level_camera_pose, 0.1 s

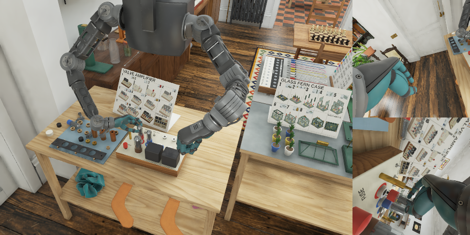R -179 970 1079, 91 25 -33, 34 1 94, 22, tips 15 25 124, 22 63 126, -1 62 125, -10 43 55. L 55 647 611, -5 100 0, 98 5 18, 4, tips 15 -33 124, 16 -61 125, 7 -43 74, -10 -40 66. Base. Camera 1936, 2 63 77, 100 -3 0
R455742520591525467534501594022t500500500i500500500m500500500r500500500 L514662403495600500598505518004t500500500i500500500m500500500r500500500 B500500500

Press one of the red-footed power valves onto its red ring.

R455743520591524466534501594007t503539483i499479492m507482490 L514662403495600500598505518005i499501500
